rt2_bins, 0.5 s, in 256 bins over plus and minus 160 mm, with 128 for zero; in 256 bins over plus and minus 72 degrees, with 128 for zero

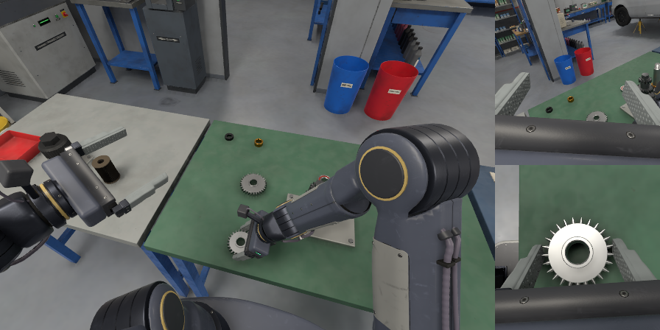R 329 115 19, -2 54 -84, 100 4 0, 81. L 278 279 393, 89 -45 -7, -45 -84 -30, 110. Base. Camera 47 21 700, 64 17 -75, 26 -97 0

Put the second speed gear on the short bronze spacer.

0 141 107 178 128 128 119 92 128 128 128 128 128 128 0 128 128 128
